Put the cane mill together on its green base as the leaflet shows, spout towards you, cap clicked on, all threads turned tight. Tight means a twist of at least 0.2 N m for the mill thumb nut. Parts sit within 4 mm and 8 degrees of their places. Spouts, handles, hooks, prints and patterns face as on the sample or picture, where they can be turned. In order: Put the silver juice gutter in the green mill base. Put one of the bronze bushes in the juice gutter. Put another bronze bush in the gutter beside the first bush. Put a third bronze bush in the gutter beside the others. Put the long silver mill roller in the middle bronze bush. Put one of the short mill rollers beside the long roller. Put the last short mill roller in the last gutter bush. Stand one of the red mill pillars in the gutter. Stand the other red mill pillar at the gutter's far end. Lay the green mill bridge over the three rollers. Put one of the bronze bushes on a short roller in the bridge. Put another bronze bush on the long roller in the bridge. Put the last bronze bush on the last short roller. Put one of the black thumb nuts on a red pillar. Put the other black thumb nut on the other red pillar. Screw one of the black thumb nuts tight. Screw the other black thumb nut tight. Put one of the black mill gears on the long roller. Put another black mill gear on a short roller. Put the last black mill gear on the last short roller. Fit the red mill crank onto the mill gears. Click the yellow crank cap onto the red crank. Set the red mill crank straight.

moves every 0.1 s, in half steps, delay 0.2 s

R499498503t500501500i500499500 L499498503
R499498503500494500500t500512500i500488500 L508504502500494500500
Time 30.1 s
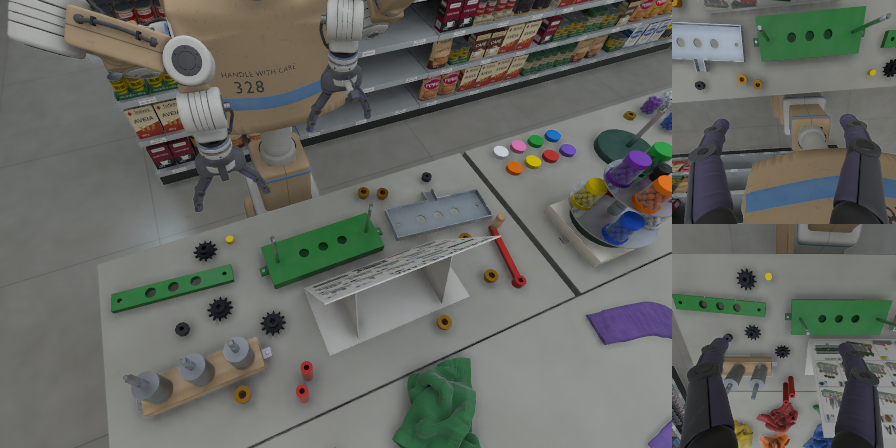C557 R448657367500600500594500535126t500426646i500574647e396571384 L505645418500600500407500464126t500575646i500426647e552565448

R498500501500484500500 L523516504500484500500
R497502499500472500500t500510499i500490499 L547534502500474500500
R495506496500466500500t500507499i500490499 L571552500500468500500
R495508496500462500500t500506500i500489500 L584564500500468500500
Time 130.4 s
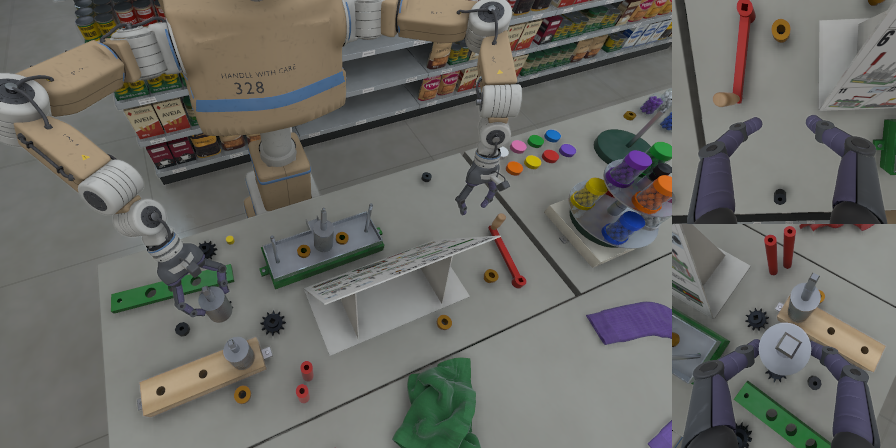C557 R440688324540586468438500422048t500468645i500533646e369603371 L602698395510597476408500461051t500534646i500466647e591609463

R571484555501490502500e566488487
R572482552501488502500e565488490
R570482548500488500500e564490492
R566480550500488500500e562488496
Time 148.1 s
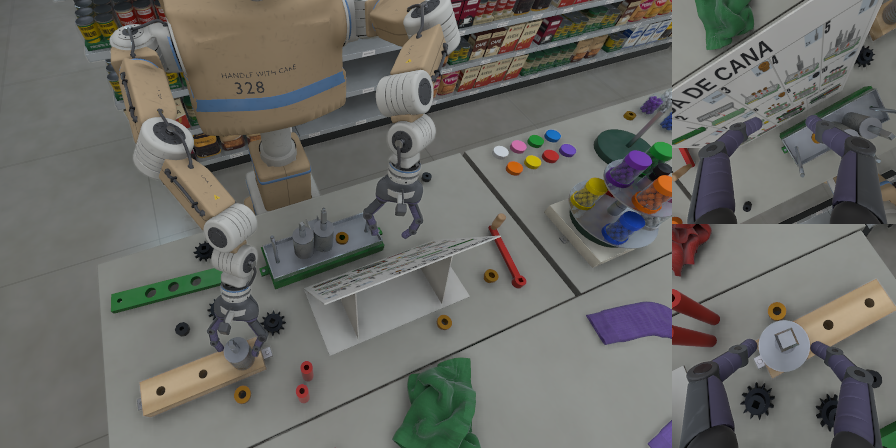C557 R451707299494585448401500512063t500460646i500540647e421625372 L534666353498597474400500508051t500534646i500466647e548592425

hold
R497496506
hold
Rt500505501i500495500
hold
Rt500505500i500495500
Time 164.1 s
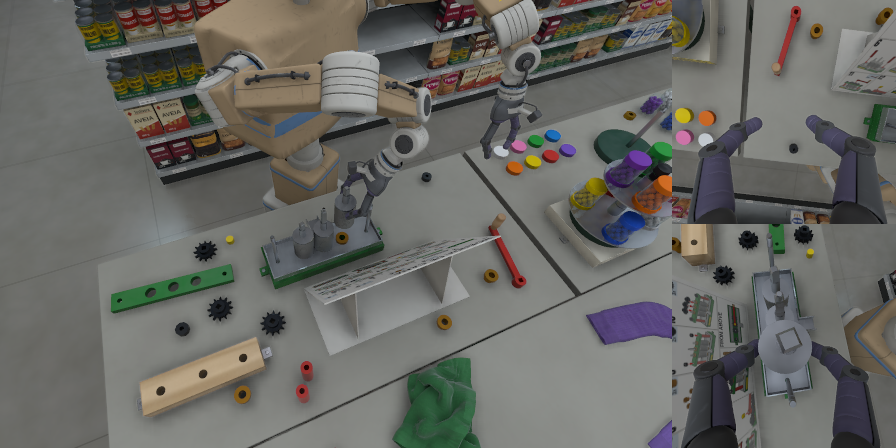C557 R511683383448585489478499598048t500468646i500533646e506590375 L611666419514597478415500447051t500534646i500466647e578592485

R498538501e517534507
R498538501e516532509
R499534503e515530510
R499522503500500500500e510524506
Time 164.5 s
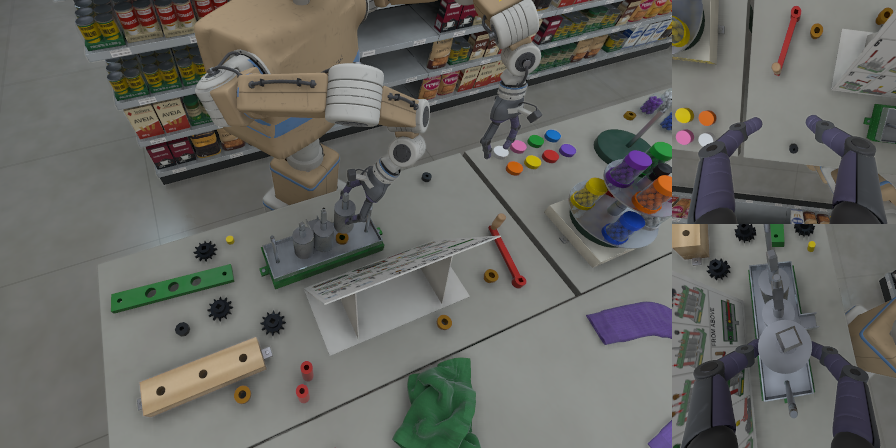C557 R512692383448585489478499598048t500468646i500533646e509596375 L611666419514597478415500447051t500534646i500466647e578592485

R499510503e507518505
R499500503e506510506
Re504502507
hold
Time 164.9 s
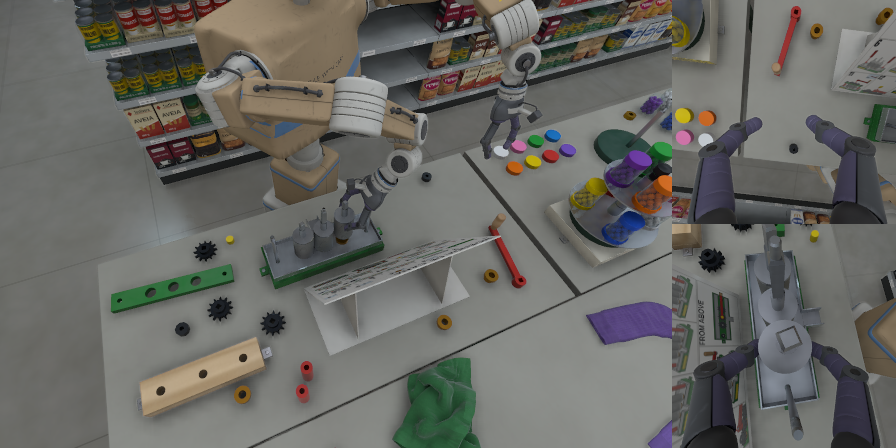C557 R512698383448584489478499598048t500468646i500533646e510601375 L611666419514597478415500447051t500534646i500466647e578592485

hold
hold
hold
hold
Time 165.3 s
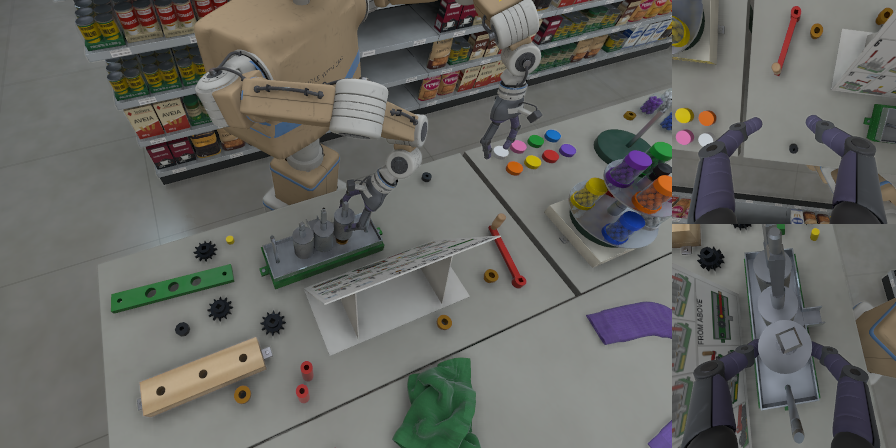C557 R512698383448585489478499598048t500468646i500533646e510601375 L611666419514597478415500447051t500534646i500466647e578592485

R498492501
R498496501
R498498501
R499498503500498500500
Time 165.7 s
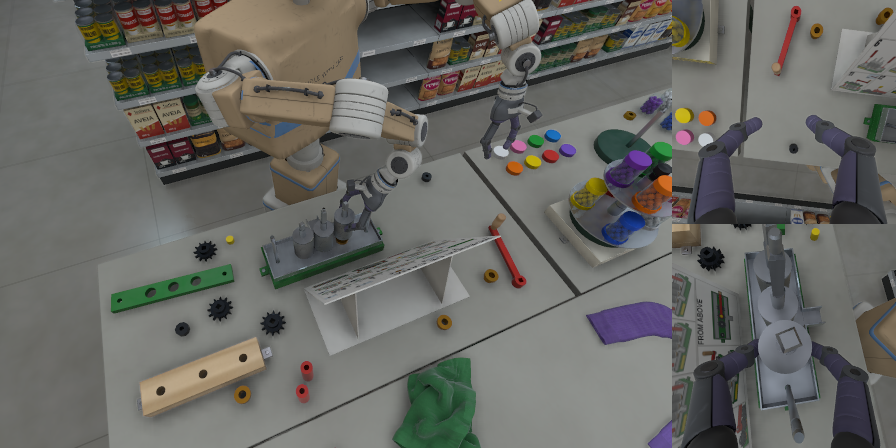C557 R512699383448585489478499598048t500468646i500533646e510601375 L611666419514597478415500447051t500534646i500466647e578592485

R499500503
R499502503
R499498503
R499492503
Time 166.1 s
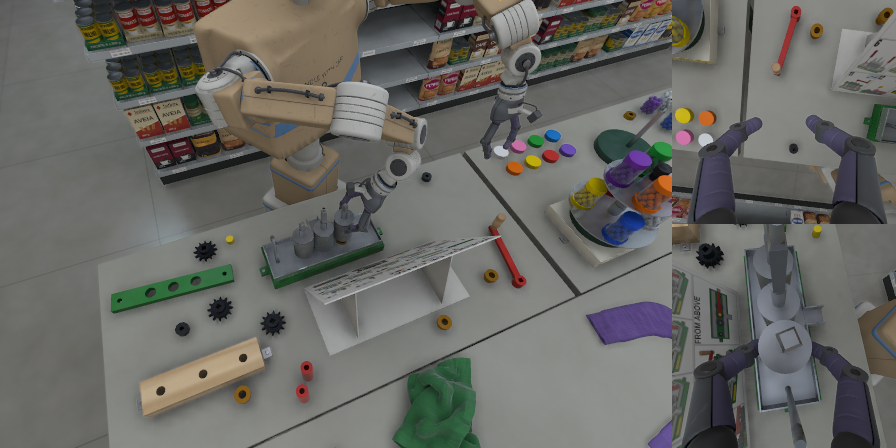C557 R511701383448585489477498597048t500468646i500533646e511603375 L611666419514597478415500447051t500534646i500466647e578592485

hold
hold
R499496503
R499504503
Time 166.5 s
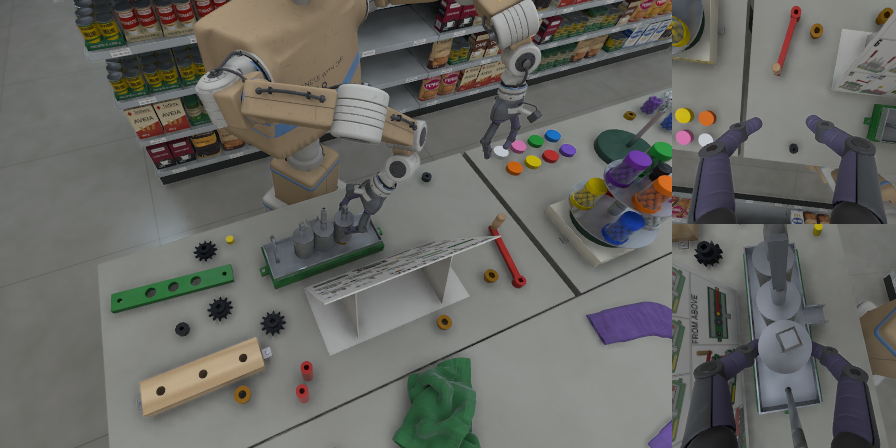C557 R511702383448585489477498597048t500468646i500533646e511603375 L611666419514597478415500447051t500534646i500466647e578592485

R499510503
R499508503
hold
hold
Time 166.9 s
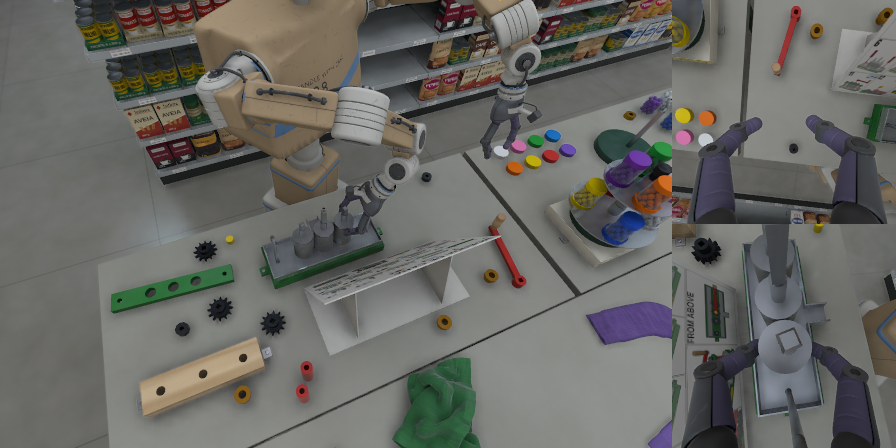C557 R512705383448585489477499597048t500468646i500533646e512606375 L611666419514597478415500447051t500534646i500466647e578592485

hold
R496498502t500519495i500472492
Rt500500499i500499500
Rt500498500i500502500
R498496501t500496500i500504500
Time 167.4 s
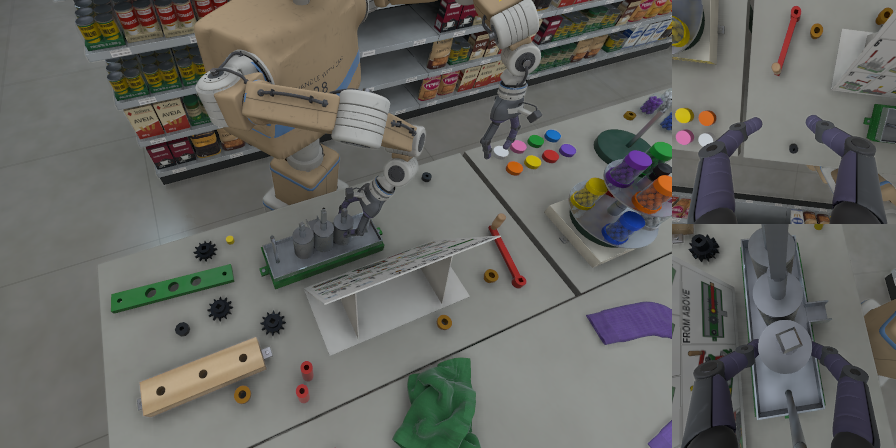C557 R511706383448585489477499597049t500468646i500533646e512606375 L611666419514597478415500447051t500534646i500466647e578592485

Rt500494500i500506500
Rt500493500i500506500
Rt500496501i500503500
hold
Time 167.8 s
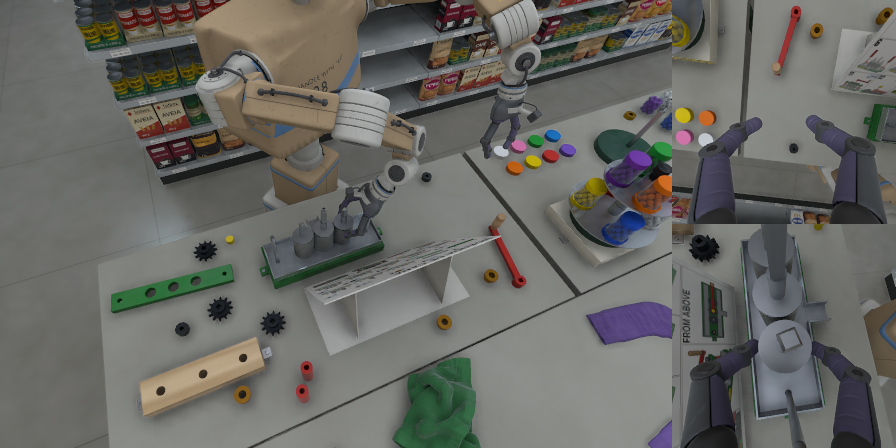C557 R511705383448585489477499597060t500462646i500538647e512606375 L611666419514597478415500447051t500534646i500466647e578592485

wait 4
R497498499
hold
hold
hold
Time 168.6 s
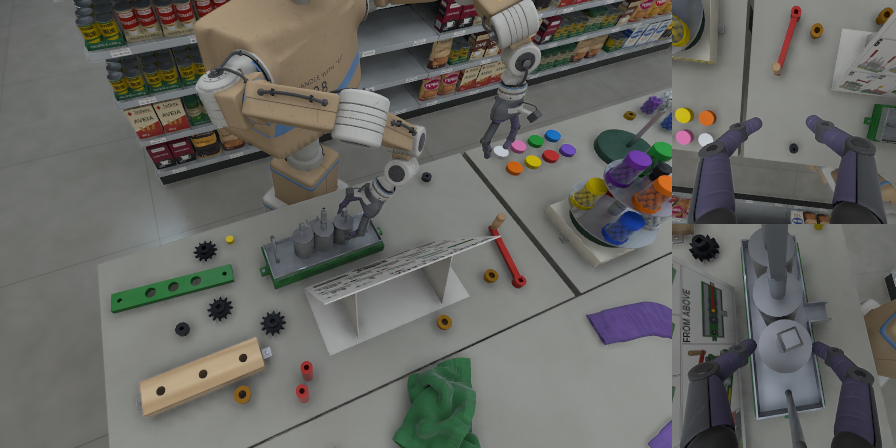C557 R512706383448585489477499597065t500459646i500540647e512606375 L611666420514597478415500447051t500534646i500466647e578592485

R496466502t500512500i500488500
R496434502t500509499i500488499e488444502
R495406498499498498500t500503500i500497500e479422503
R490392494499494498500t500507498i500491498
R484384488501488497500t500520494i500474492
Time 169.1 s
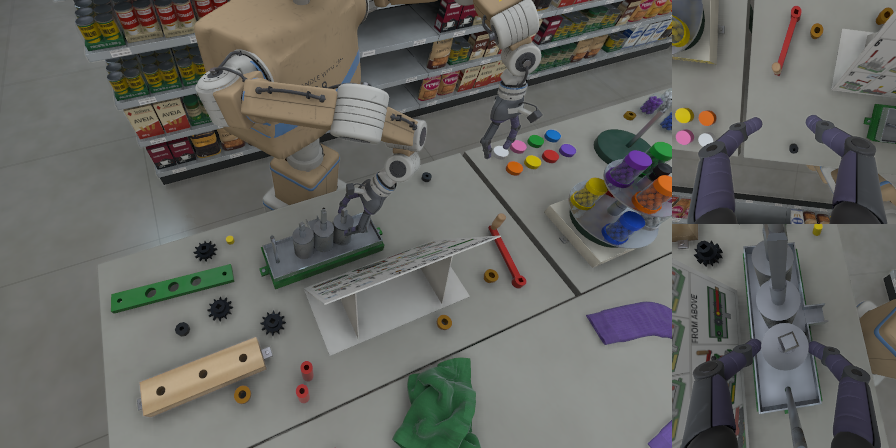C557 R511695383449585488476499597048t500467646i500531646e509597375 L611666419514597478415500447051t500534646i500466647e578592485

R478388480503486496500t500503500i500497500
R466398466503482494500i500505502
R455410451504478491500
R443438433503472489500
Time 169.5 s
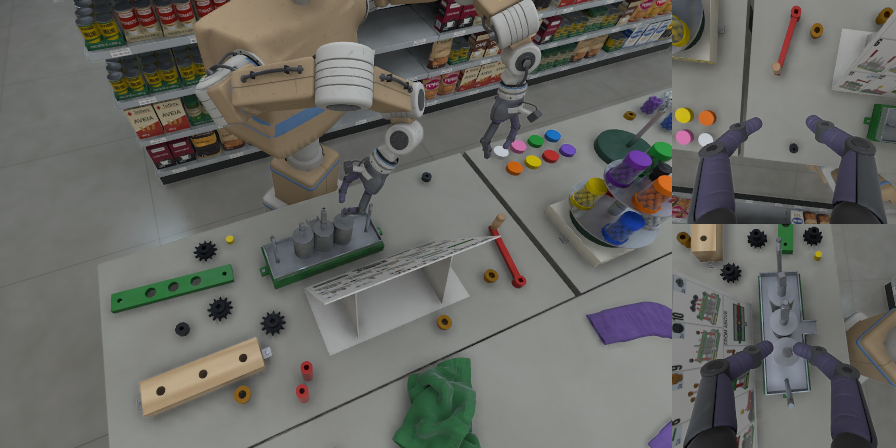C557 R509675380453587485469499595027t500477644i500520644e498579372 L611666420514597478415500447051t500534646i500466647e578592485

R434462420505470488500
R431486410506466490500e402476437
R432504409508466489500e405492438
R434518408506466490500e406508437
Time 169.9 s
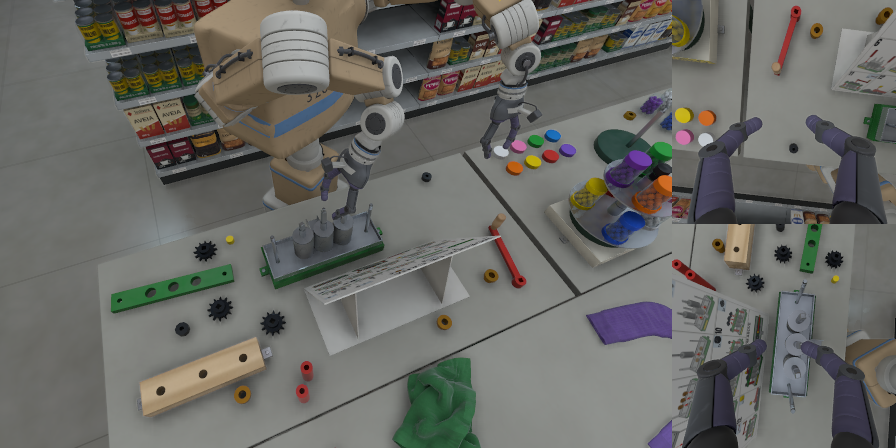C557 R498664365464591480451499587040t500471646i500528646e478569360 L611666420514597478415500447051t500534646i500466647e578592485

R438526411506468490500e406524437
R441534409507468492500e408538441
R446536409505468493500e407554442
R450538409505468493500e407574442
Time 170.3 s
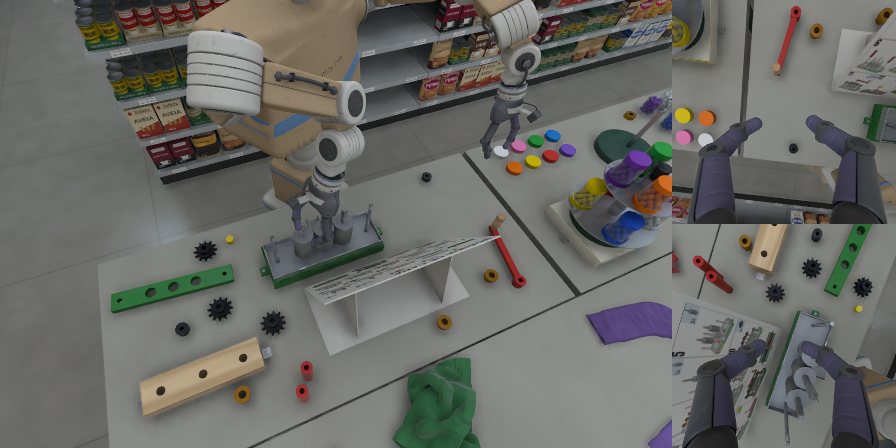C557 R486669346476595479432499573041t500471646i500528646e457573347 L610666419514597478415500447051t500534646i500466647e578592485

R455542409503466494500e407590446
R458544407504466495500e418594458
R462548405504466498500e427588471
R466548405504468498500e447574483
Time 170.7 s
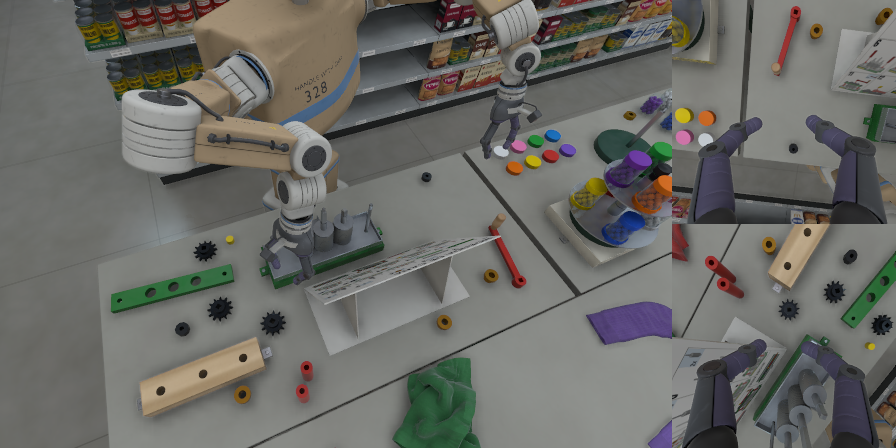C557 R476678327486597480417500555041t500471646i500528646e437590336 L610666419514597478415500447051t500534646i500466647e578592485

R472548403501468497500e465562490
R482548400501466497500e484554491
R491548400499466498500e506542490
R504546400497466499500e534534486
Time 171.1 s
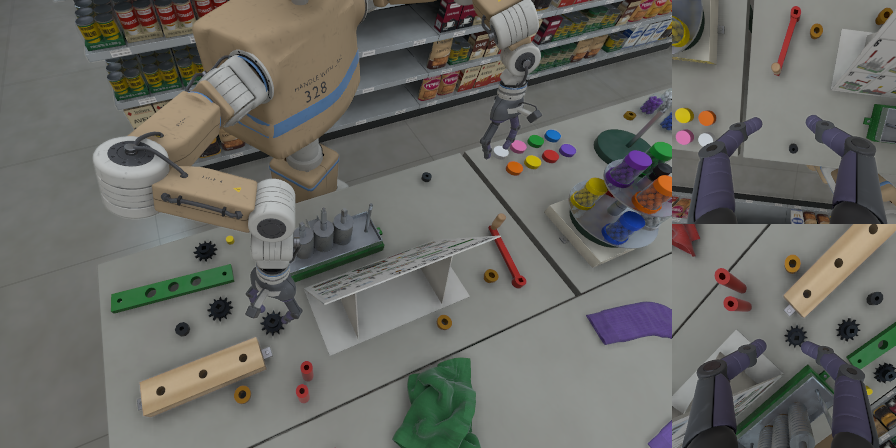C557 R471688308493598481406500534041t500471646i500528646e428603333 L610666419514597478415500447051t500534646i500466647e578592485

R522540403494468501500e553532485
R547534415491470500500e574530485
R568528429488472500500e585532488
R574518455490476499500
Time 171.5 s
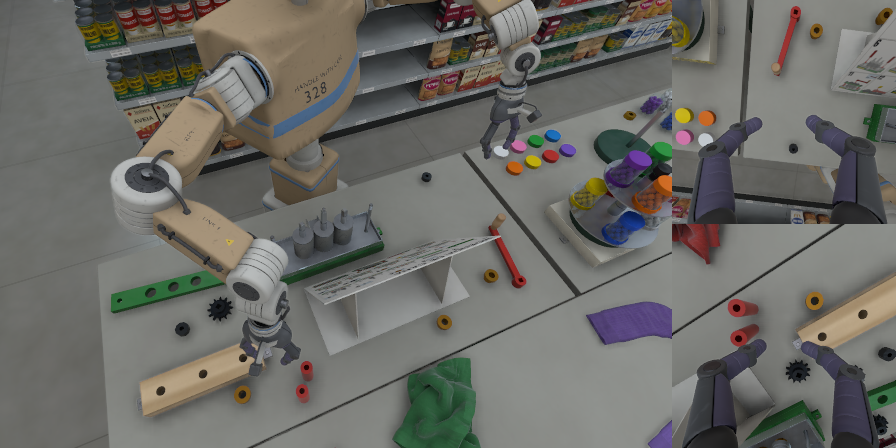C557 R473698287497598480401499512041t500471646i500528646e437610331 L610666419514597478415500447051t500534646i500466647e578592485

R564512476492480498500
R539502492495488498500
hold
R502496504
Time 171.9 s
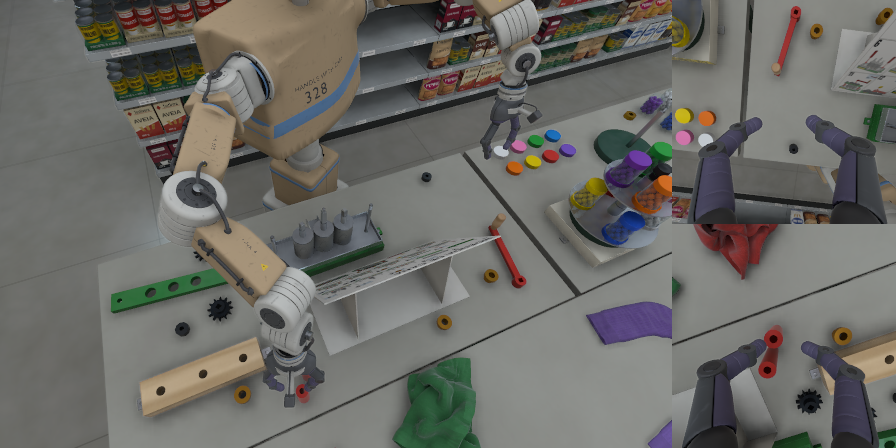C557 R486702278501597475400500496041t500471646i500528646e448613330 L611666419514597478415500447051t500534646i500466647e578592485

hold
hold
hold
R501496506
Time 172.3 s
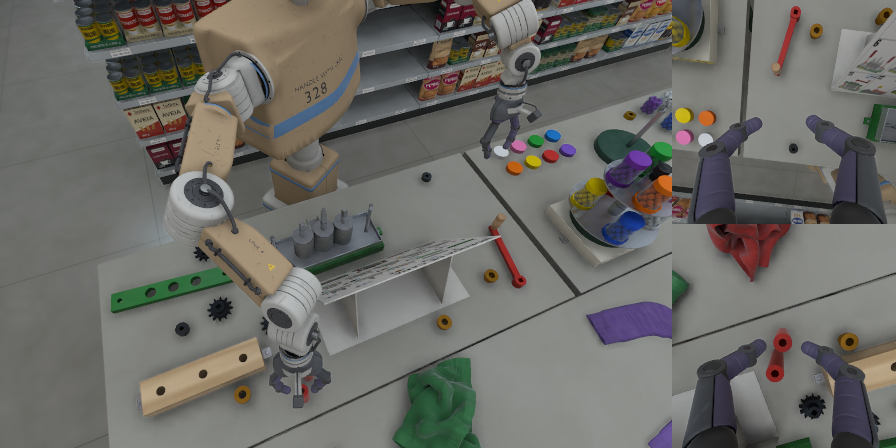C557 R487702278501597474400500495041t500471646i500528646e449613330 L610666419514597478415500447051t500534646i500466647e578592485

R501494506
hold
hold
hold
hold
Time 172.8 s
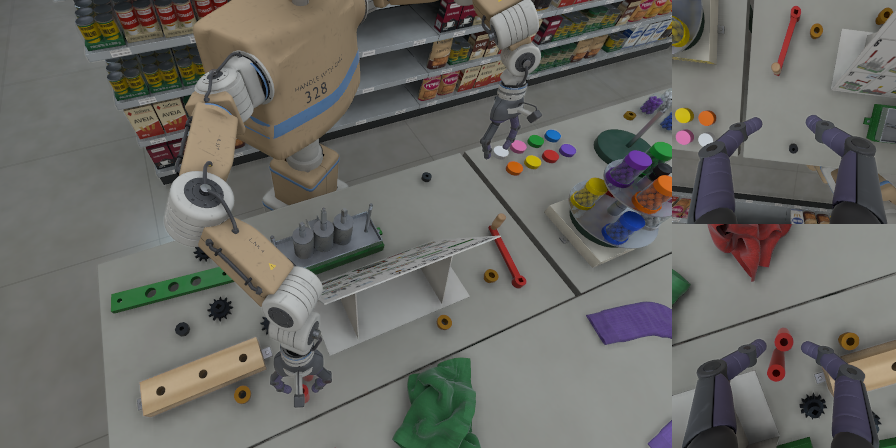C557 R488702278501597474400500495041t500471646i500528646e449613330 L610666419514597478415500447051t500534646i500466647e578592485

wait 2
R500518504
R500538504
R499550503
R499548503500498500500
R500542504
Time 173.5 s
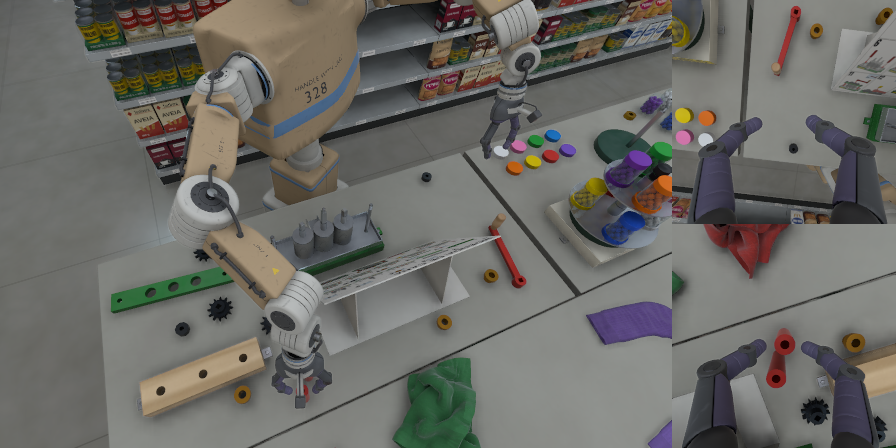C557 R488709278501597474400500495041t500471646i500528646e451616330 L610666419514597478415500447051t500534646i500466647e578592485

R498532505
R498516505
hold
hold
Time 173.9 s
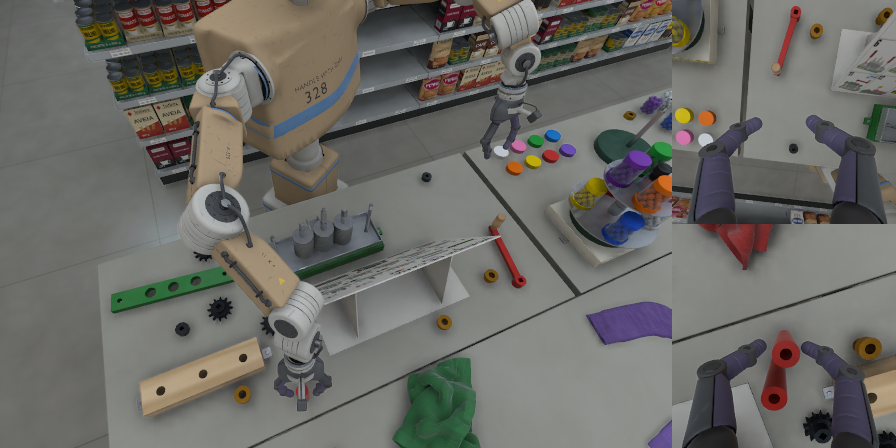C557 R488716278501597474400500494041t500471646i500528646e453620330 L610666419514597478415500447051t500534646i500466647e578592485

hold
Rt500505500i500495500
hold
Rt500505500
Rt500505500i500495500
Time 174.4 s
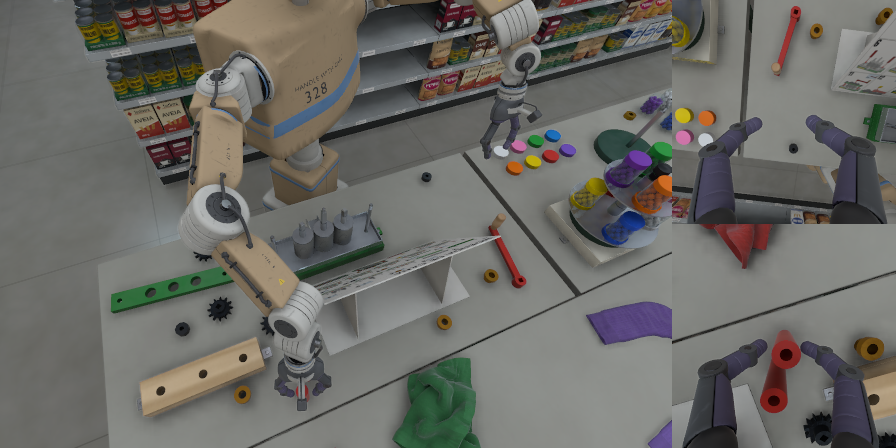C557 R488716279501597474400500494034t500475646i500525646e453621330 L610666419514597478415500447051t500534646i500466647e578592485

Rt500505500i500495500
Rt500505500
Rt500502500i500501500
Rt500502499i500495498
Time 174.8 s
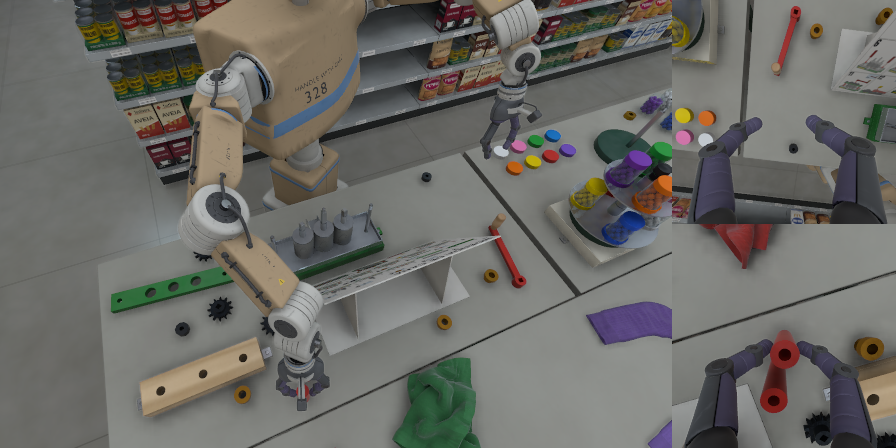C557 R488716279501597474400500494025t500480646i500521647e453621330 L610666419514597478415500447051t500534646i500466647e578592485

Rt500505498i500489497
Rt500508497i500485495
Ri500487496
Rt500509497
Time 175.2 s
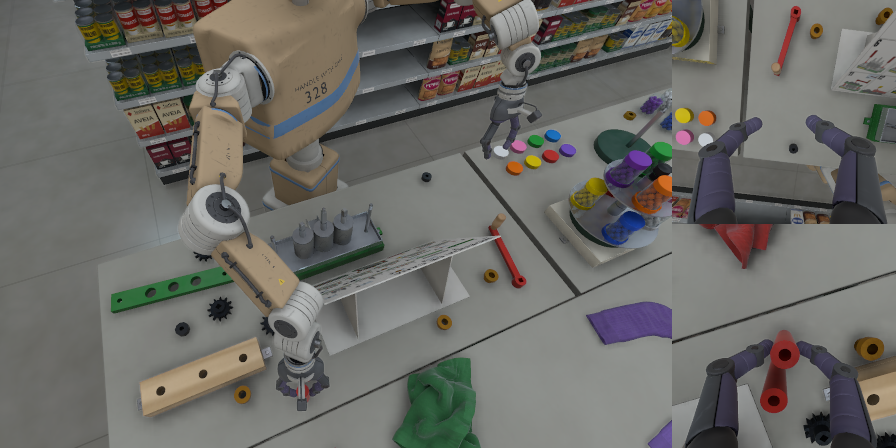C557 R488717278501597474400500494023t500480646i500520646e453621330 L610666419514597478415500447051t500534646i500466647e578592485

hold
hold
R487470505503496501500
R470442507507492501500
R444428515516492500500e456474499
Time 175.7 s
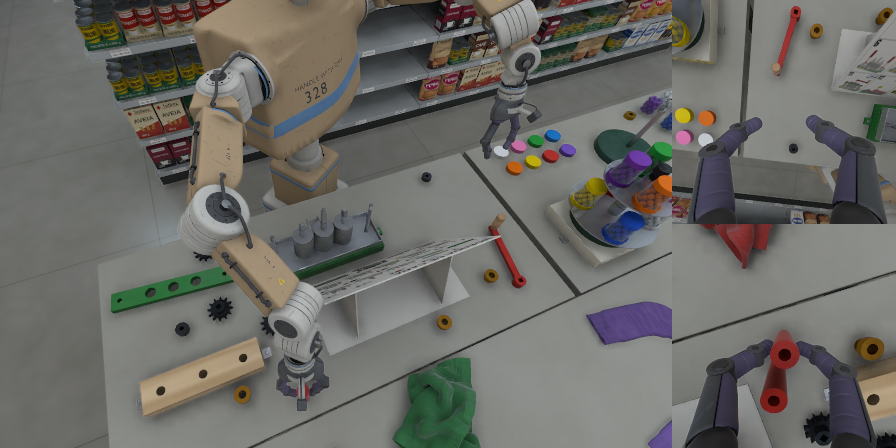C557 R487713279502597476400500492022t500481646i500520646e452620330 L611666419514597478415500447051t500534646i500466647e578592485

R424426523524496503500
R423426535527500504500
R435420547527500504500
R457418562524500503500
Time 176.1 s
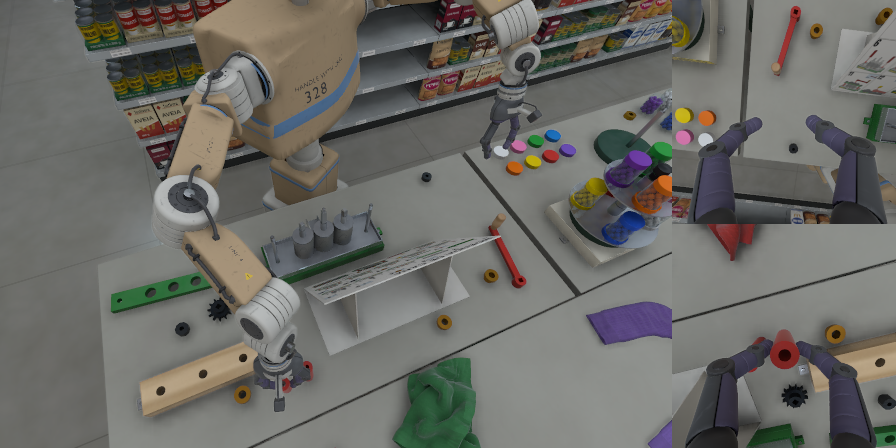C557 R473699283501600491401500490022t500481646i500520646e441613330 L610666419514597478415500447051t500534646i500466647e578592485

R478416576520500503500e477454508
R503420585514498504500e482442512
R519426590509496504500e490436515
R532436592506494503500e497442515
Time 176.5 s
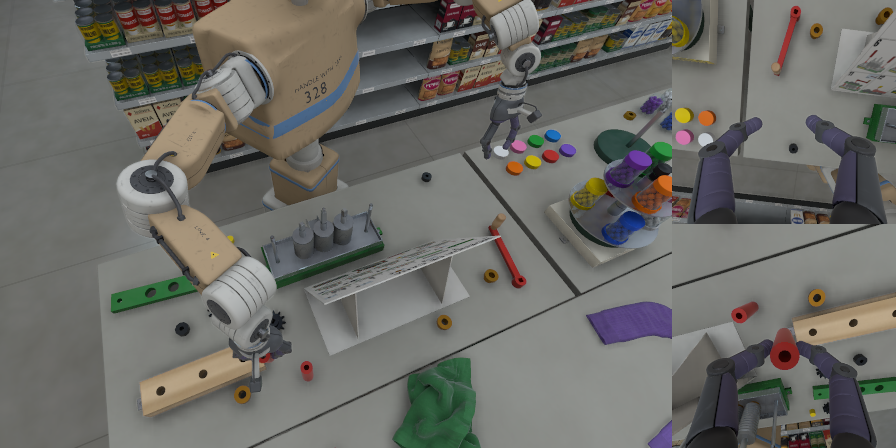C557 R470685296500600502401501489022t500481646i500520646e433605332 L610666419514597478415500447051t500534646i500466647e578592485

R541444592504490503500e506446515
R548450592500486500500e516454512
R555456593497484499500
R561462594496480500500
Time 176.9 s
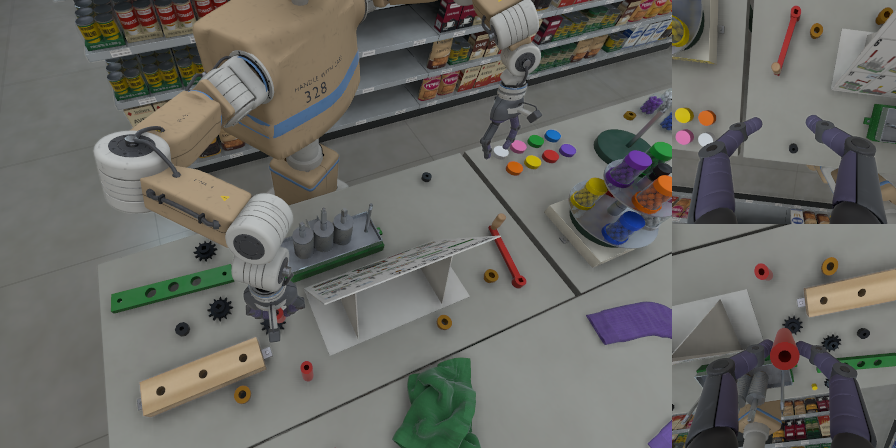C557 R478674314499600503402499482022t500481646i500520646e431595335 L610666419514597478415500447051t500534646i500466647e578592485

R562466594495478498500
R566472596495476498500
R567476598494474497500
R567482598494470497500e568456520
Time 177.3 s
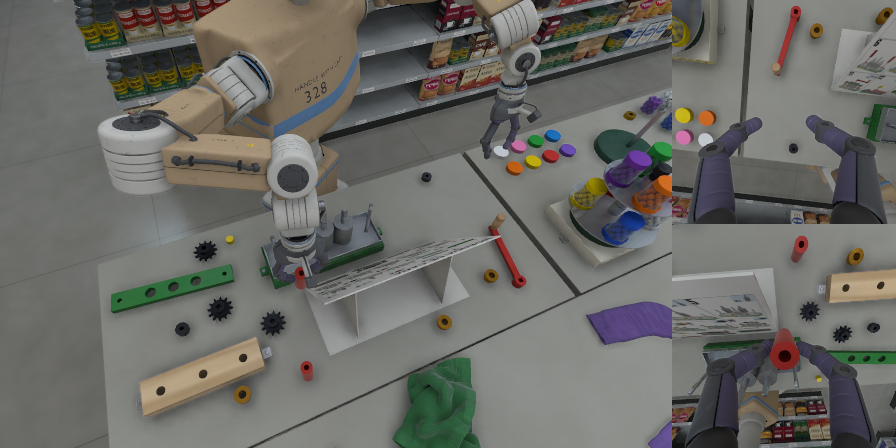C557 R490668332500600498405499468022t500481646i500520646e438588337 L610666419514597478415500447051t500534646i500466647e578592485

R563486595493468495500
R563490595493466495500
R564494597492464493500
R564498597492462493500
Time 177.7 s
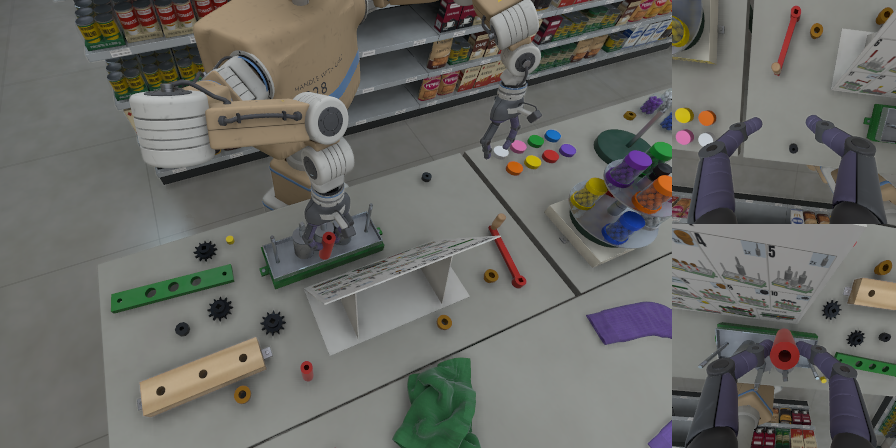C557 R503665350503600492415498448022t500481646i500520646e451579341 L610666419514597478415500447051t500534646i500466647e578592485

R560500593493464492500e579476537
R553504589495464491500e574480539
R548506583495462491500e567488539
R543510579496462493500e564496538
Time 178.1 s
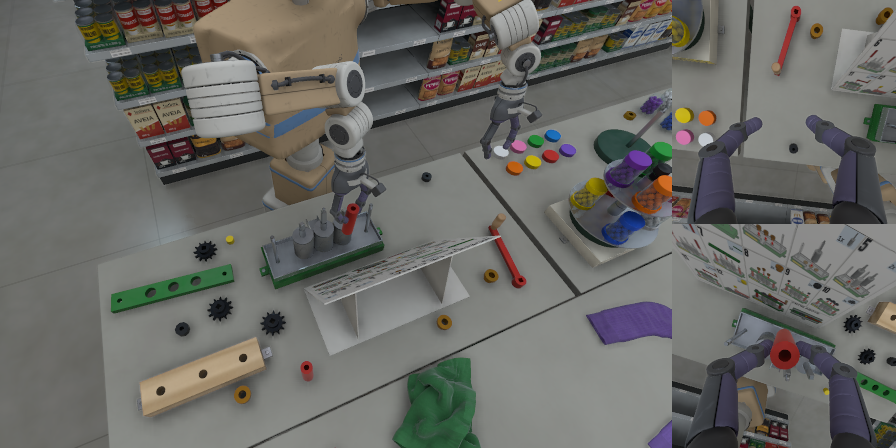C557 R516666369511599487431498428022t500481646i500520646e468574349 L611666419514597478415500447051t500534646i500466647e578592485

R540512574496462493500
R538512570496462493500
R533512564498462492500
R523510551499466494500
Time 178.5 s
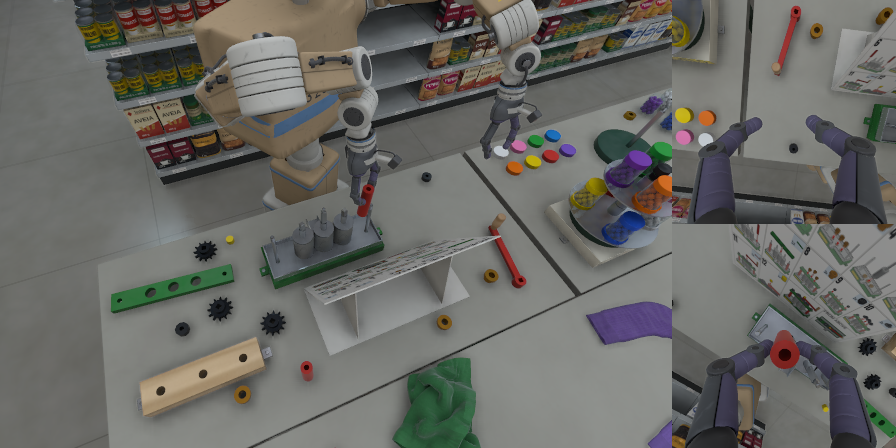C557 R524669383518598488452498412022t500481646i500520646e480573357 L611666419514597478415500447051t500534646i500466647e578592485

R514508534500472496500
R506504519500482496500
hold
hold
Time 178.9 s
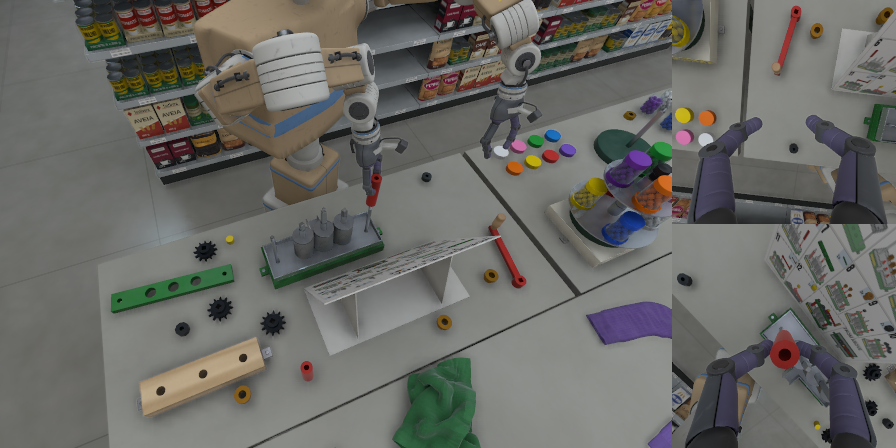C557 R529671391524597491471499404022t500481646i500520646e485575360 L611666419514597478415500447051t500534646i500466647e578592485

hold
hold
hold
R497498499
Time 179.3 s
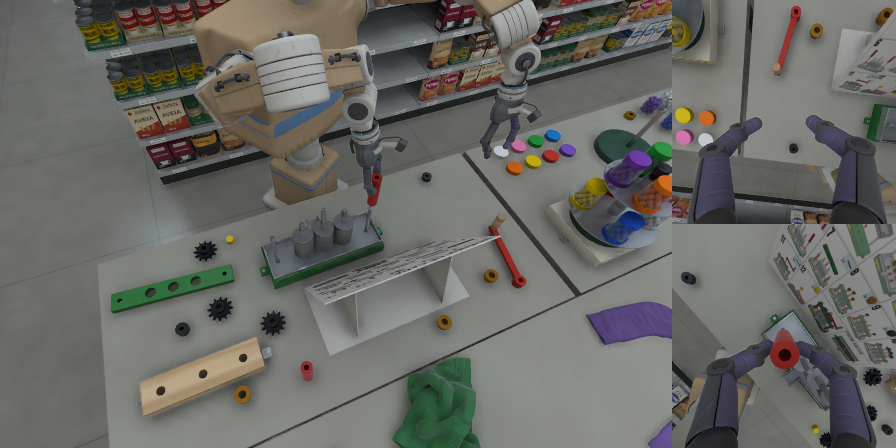C557 R529671391524597491471499404022t500481646i500520646e485575360 L611666419514597478415500447051t500534646i500466647e578592485

hold
hold
hold
hold
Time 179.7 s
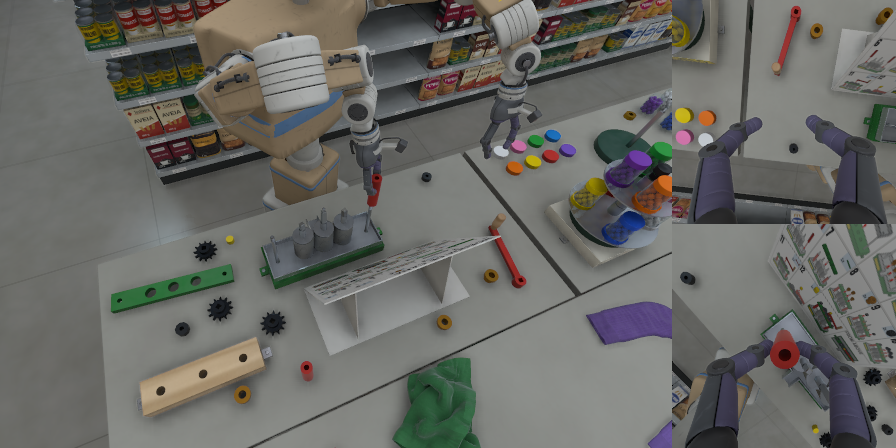C557 R528671391524597491471499404022t500481646i500520646e485575360 L611666419514597478415500447051t500534646i500466647e578592485

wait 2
R496502502
R496506502503500501500
R498508501
R498506501502500499500
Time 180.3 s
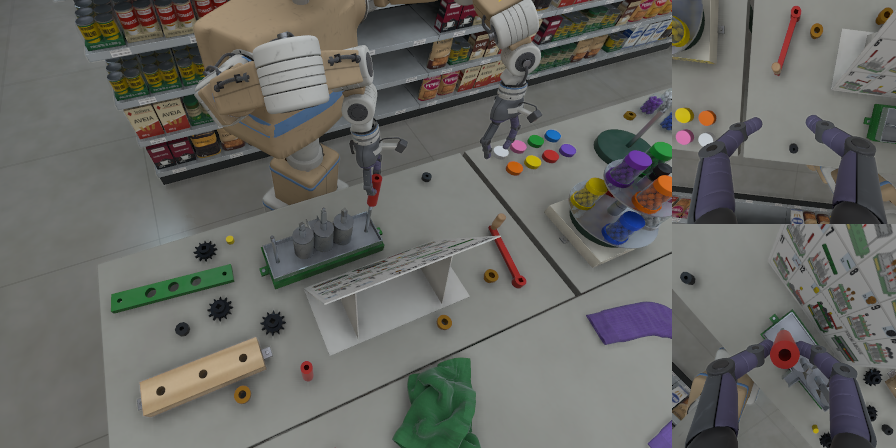C557 R528672391524597492471499404022t500481646i500520646e485575359 L611666419514597478415500447051t500534646i500466647e578592485

R499506503
R497506504
R497506504
R496508502
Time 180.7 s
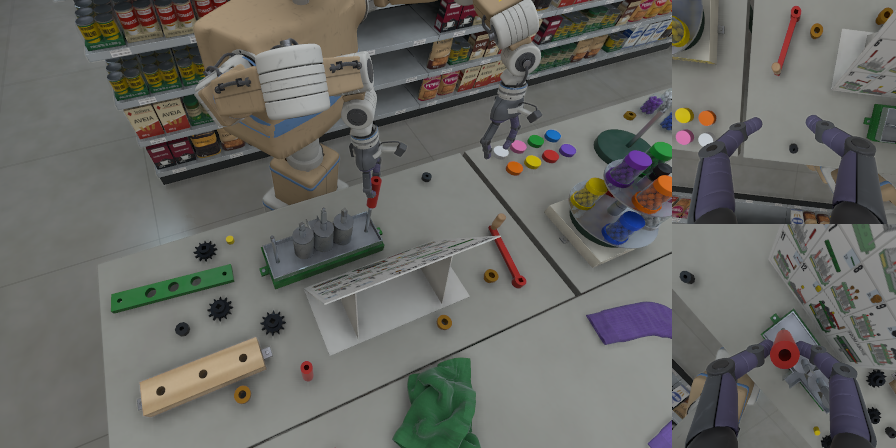C557 R528674391524597493471500404022t500481646i500520646e486577359 L611666419514597478415500447051t500534646i500466647e578592485

hold
R498500501
hold
hold
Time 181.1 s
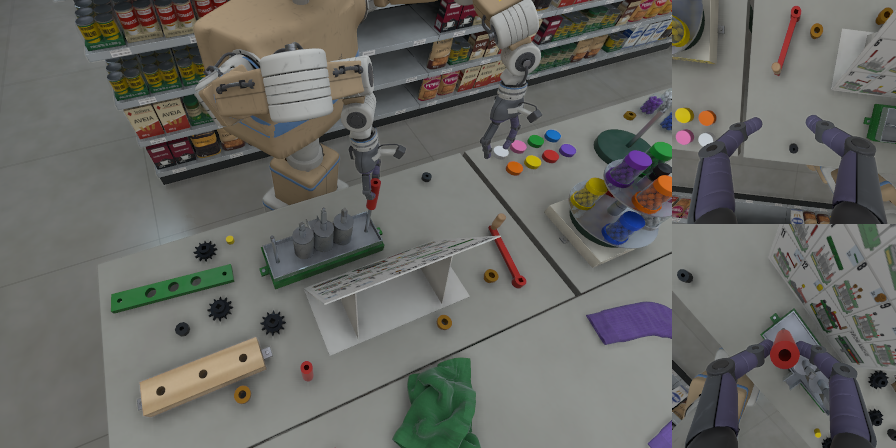C557 R528675391524597493471500404022t500481646i500520646e487578358 L611666419514597478415500447051t500534646i500466647e578592485

hold
hold
hold
R496518502
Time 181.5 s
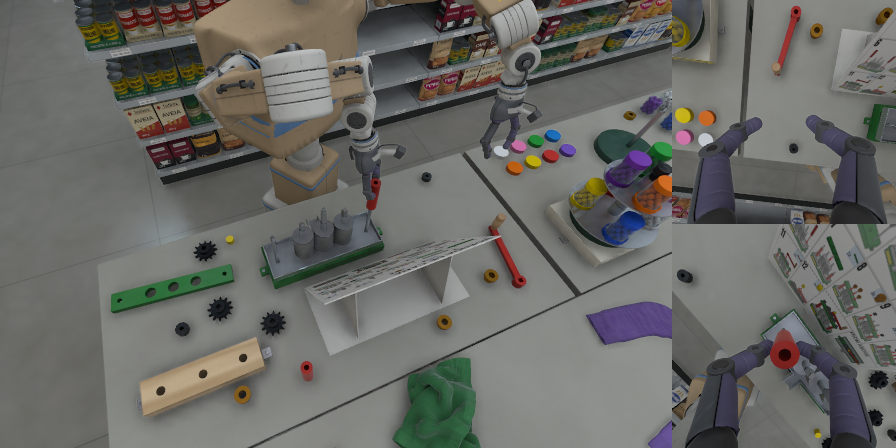C557 R528675391524597493471500404022t500481646i500520646e487578358 L611666419514597478415500447051t500534646i500466647e578592485

R496538502
R499552503e530536500
R497556504e530538502
R496562502
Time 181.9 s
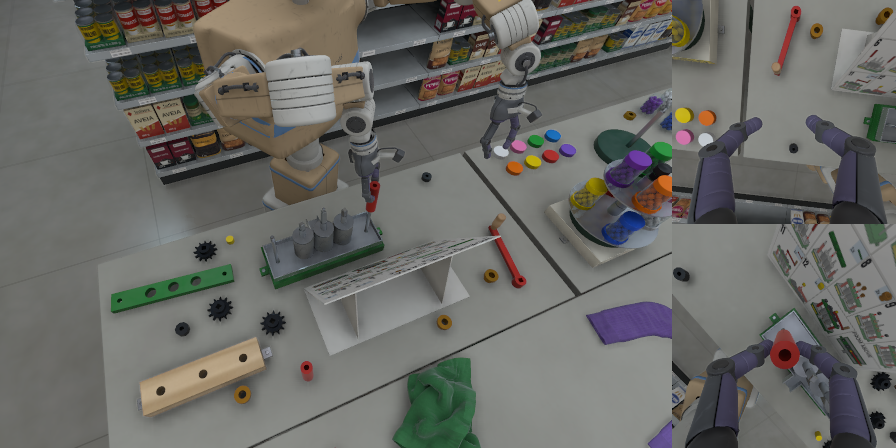C557 R529681391525597493471500404022t500482645i500520646e490582358 L611666419514597478415500447051t500534646i500466647e578592485

R498556501
R496552502
R496554502
R498554501
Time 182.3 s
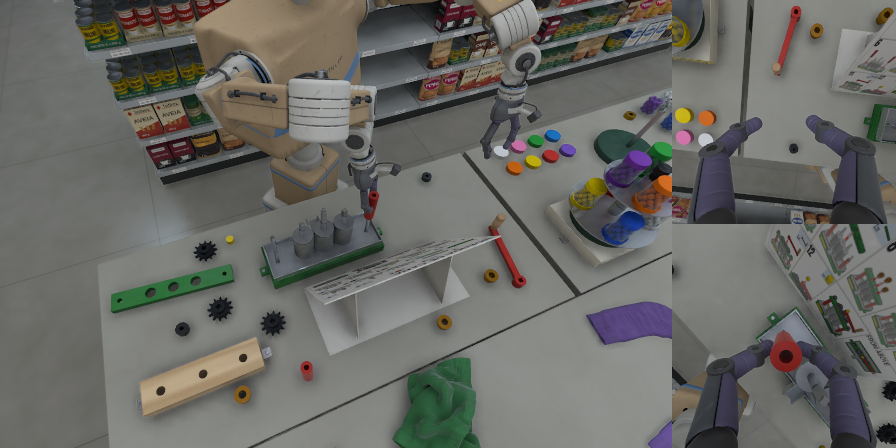C557 R528694391524597493471500404022t500481646i500520646e496591358 L611666419514597478415500447051t500534646i500466647e578592485

R498554501
R498546501
R498534501
R498516501
